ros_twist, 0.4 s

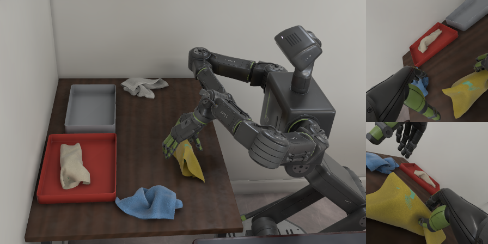R 427 -39 868, 36 4 -93, 92 11 37, 20, tips 17 24 126, 21 60 127, 4 56 126, -12 52 123, -28 51 109. L 443 125 951, -10 -1 -100, -100 0 10, 96, tips 15 10 124, 21 -103 125, 4 -104 125, -13 -105 122, -27 -100 105. Base. Camera 640 1392 1935, -12 -82 -56, -99 11 6

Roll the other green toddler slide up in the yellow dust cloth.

right_twist: {linear: {x: 0.007, y: -0.001, z: -0.003}, angular: {x: -0.01, y: 0.37, z: 0.00}}
right_gripper: {position: 0.005}
right_thumb: {thumb_x: 0.000, thumb_y: 0.000, thumb_z: 0.000}
right_index: {index_x: 0.000, index_y: 0.000, index_z: 0.000}
right_middle: {middle_x: 0.000, middle_y: 0.000, middle_z: 0.000}
right_ring: {ring_x: 0.000, ring_y: 0.000, ring_z: 0.000}
right_little: {little_x: 0.000, little_y: 0.000, little_z: 0.000}
left_twist: {linear: {x: 0.000, y: 0.000, z: 0.000}, angular: {x: 0.00, y: 0.00, z: 0.00}}
left_gripper: {position: 0.096}
left_thumb: {thumb_x: 0.000, thumb_y: 0.000, thumb_z: 0.000}
left_index: {index_x: 0.000, index_y: 0.000, index_z: 0.000}
left_middle: {middle_x: 0.000, middle_y: 0.000, middle_z: 0.000}
left_ring: {ring_x: 0.000, ring_y: 0.000, ring_z: 0.000}
left_little: {little_x: 0.000, little_y: 0.000, little_z: 0.000}
cmd_vel: {linear: {x: 0.000, y: 0.000}, angular: {z: 0.000}}
